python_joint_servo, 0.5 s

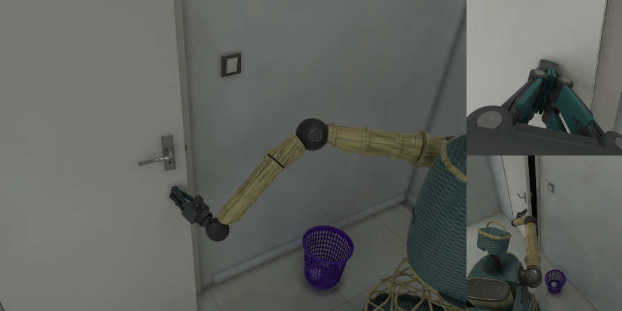R joints 102 -10 32 63 29 84 -29, 1054 47 825, 89 -42 18, -37 -89 -28, 0. Torso joints 463. Camera 503 1138 1829, 23 -79 -57, -96 -28 0
arm.servo_j([1.776, -0.170, 0.562, 1.104, 0.511, 1.469, -0.506])
arm.gripper.move(0.000)
torso.move(0.463)

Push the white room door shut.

arm.servo_j([1.670, -0.173, 0.550, 0.821, 0.598, 1.437, -0.636])
